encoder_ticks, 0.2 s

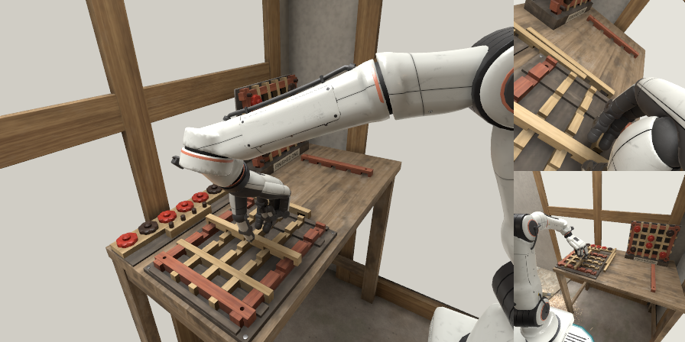R joints -16 16 96 -66 102 88, 580 7 88, 1 0 -100, -11 -99 0, 25, tips 22 43 176, 33 90 178, 9 90 177, -14 57 93, -30 55 84. Torso joints 343. Base. Camera 250 480 524, 50 -75 -44, -84 -53 -6
1871,2227,3137,1293,3213,3052,25,22,43,176,33,90,178,9,90,177,-14,57,93,-30,55,84,343,0,0,2048

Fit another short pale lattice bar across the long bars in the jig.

1876,2229,3150,1304,3191,3062,28,22,42,177,33,91,179,9,92,178,-15,57,94,-30,55,85,342,0,0,2048
